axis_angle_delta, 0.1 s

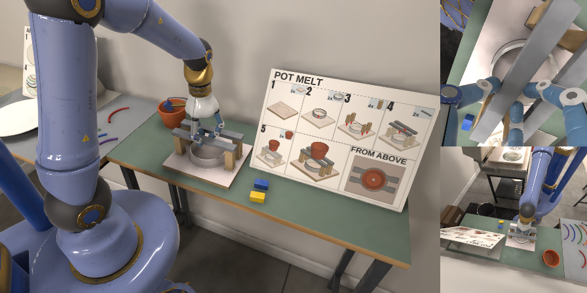R 391 187 104, 0 0 -100, 83 56 0, 27, tips 0 -26 146, 15 13 143, -14 13 144. Base. Camera 131 -397 606, 36 67 -65, 87 -49 -3

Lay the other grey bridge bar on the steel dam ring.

position: -0.1 -0.1 0.0; gripper: 3.2; thumb: 0.0 -0.3 0.0; index: 0.3 0.1 0.0; middle: -0.3 0.1 0.0
